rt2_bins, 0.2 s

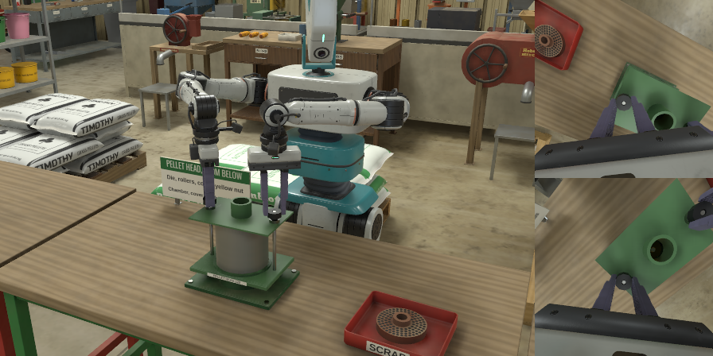R 567 -87 232, 0 0 -100, 75 67 0, 34. L 553 109 239, 0 0 -100, 60 -80 0, 34. Base. Camera 1768 794 879, -80 -47 -37, -50 87 -1

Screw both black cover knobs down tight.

0 128 128 128 128 128 41 206 128 128 128 128 127 39 255 128 128 128
